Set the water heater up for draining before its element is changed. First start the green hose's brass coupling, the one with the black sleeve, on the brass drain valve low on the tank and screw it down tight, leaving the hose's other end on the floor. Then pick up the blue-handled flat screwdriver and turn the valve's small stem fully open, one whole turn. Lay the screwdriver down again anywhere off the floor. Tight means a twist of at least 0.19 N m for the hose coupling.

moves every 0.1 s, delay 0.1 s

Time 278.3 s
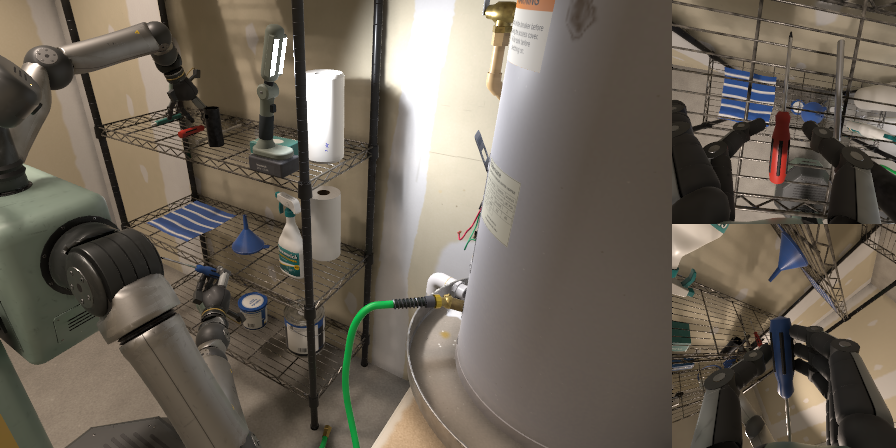C529 R419680497479492598436576493020t500479645i523515646m500517646r477517646e461670357 L387600604518593532588499453042t500531645i523398629m500471646r477398629e332546519

L499494497
hold
hold
L495490485504504497500
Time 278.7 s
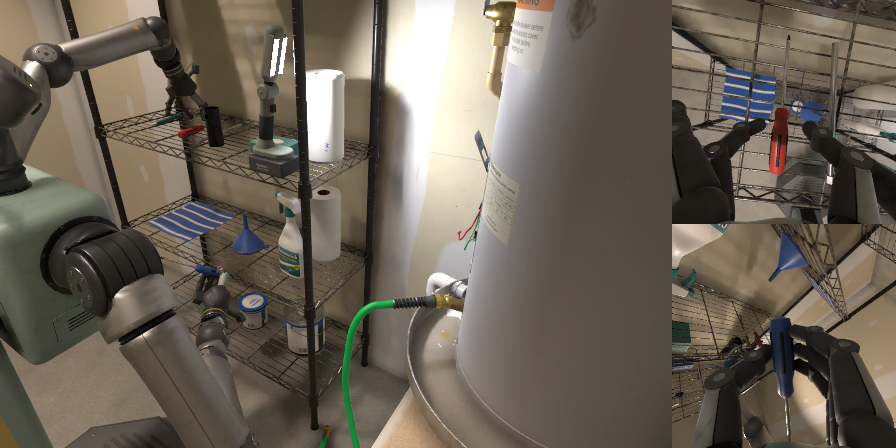C529 R419680497479492598436576492020t500479645i523515646m500517646r477517646e461670357 L387598604518593532588499453042t500531645i523397629m500471646r477398629e333545518

L492481470509509493500e430492497
R498498499500500500500 L490479457511511490500e417502496
L493487450511511490500
L497495447509510491500
